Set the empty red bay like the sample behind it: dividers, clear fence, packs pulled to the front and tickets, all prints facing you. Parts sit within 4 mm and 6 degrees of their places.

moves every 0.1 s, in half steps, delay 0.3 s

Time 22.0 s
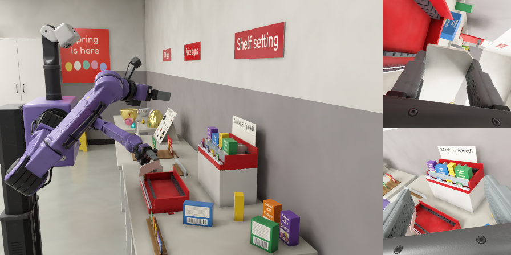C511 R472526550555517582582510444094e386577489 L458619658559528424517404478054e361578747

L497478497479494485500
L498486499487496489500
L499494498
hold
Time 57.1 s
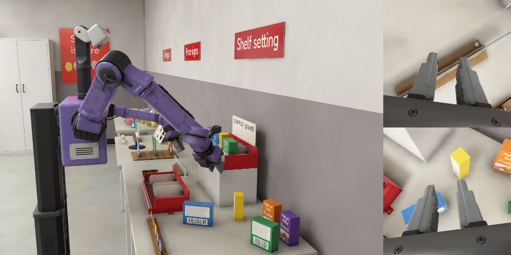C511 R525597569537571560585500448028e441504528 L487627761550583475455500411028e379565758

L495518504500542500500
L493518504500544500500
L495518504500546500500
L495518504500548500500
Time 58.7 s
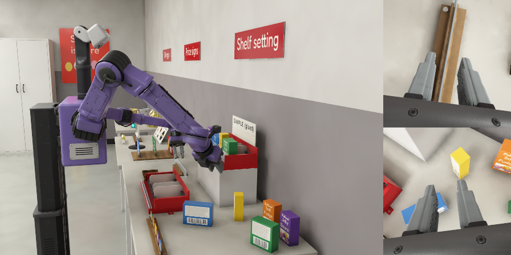C511 R525597569537571560585500447028e441504528 L484640763514583445403500476032e406574751

L503526495
L501514498
hold
hold
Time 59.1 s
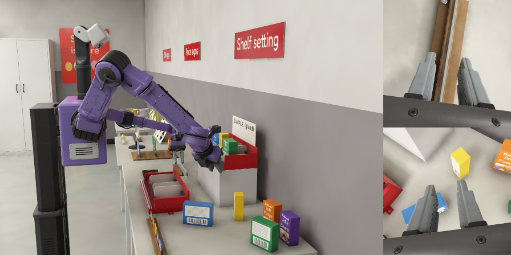C511 R525597569537571560585500448028e441504528 L483647762513583446403501477032e408577750

hold
L500500500500500500468
hold
hold
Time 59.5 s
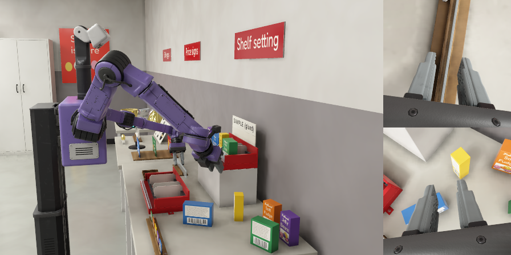C511 R525597569537571560585500448028e441504528 L484649761513583446403500477032e408578749

hold
L500488500
L500468500
L498440494
L496414485
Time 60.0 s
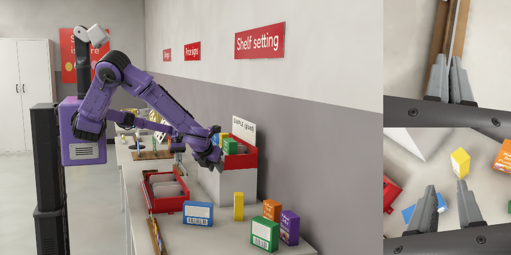C511 R525597569537571560585500448028e441504528 L484649762513583446403500477006e409578749

L489402462e440464530
L479402435e430468531
L471420408501500502500
L466440389
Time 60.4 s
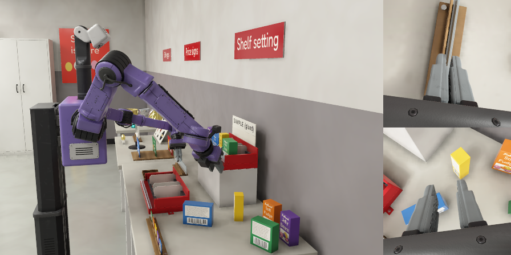C511 R525597569537571560585500448028e441504528 L484641761513583446403501477006e405574752

L464462375
L460480370
L461492366498502501500
L459498366
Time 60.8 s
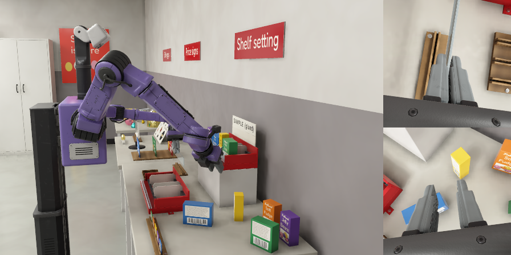C511 R525597569537571560585500448028e441504528 L480627748513584447403500477006e392569756

L461500366
L460500368
L461500366500500500500
L460498368
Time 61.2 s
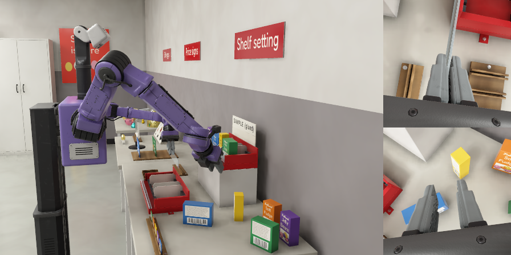C511 R525597569537571560585500448028e441504528 L474624726513584447403500477006e384566758

L462498367e506514498
L462498367e517524495
L462498367
L460498368
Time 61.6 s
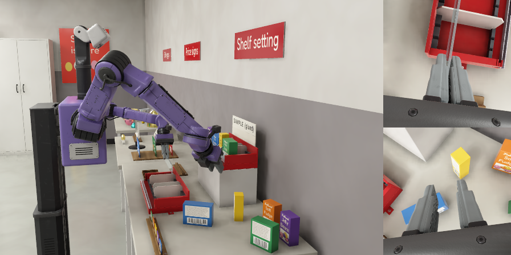C511 R525597569537571560585500448028e441504528 L467624704513584447403500477006e381565758

L460500370500500500500
L460504370
L464512375
L467522385
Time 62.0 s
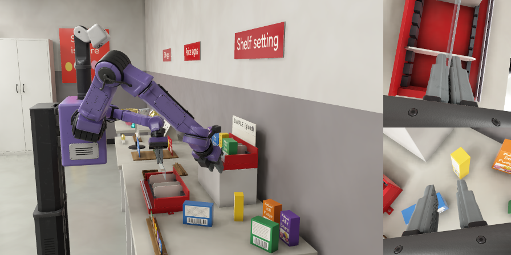C511 R525597569537571560585500448028e441504528 L461624681512584447403500477006e385569757

L473530408e552552470
L480534439
L489530468
hold
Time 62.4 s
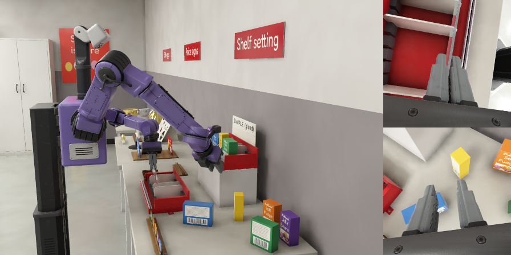C511 R525597569537571560585500447028e441504528 L455626660512584448403500477006e395576754

hold
hold
hold
L500500500501500502500
